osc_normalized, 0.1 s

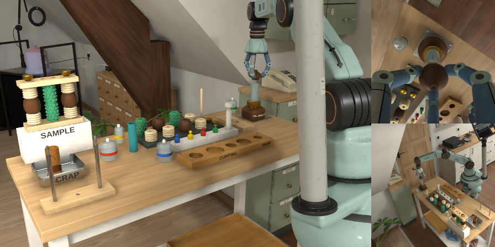R 564 -280 185, -1 0 -100, -100 1 1, 40, tips 0 -27 145, 25 14 146, -24 14 145. Base. Camera -491 788 482, 78 -53 -33, -56 -83 -1

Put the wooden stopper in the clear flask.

[0.000, 0.000, -0.010, 0.000, 0.000, 0.000, 0.64, 0.000, 0.000, 0.000, 0.000, 0.000, 0.000, 0.000, 0.000, 0.000, 0.000, 0.000, 0.000]
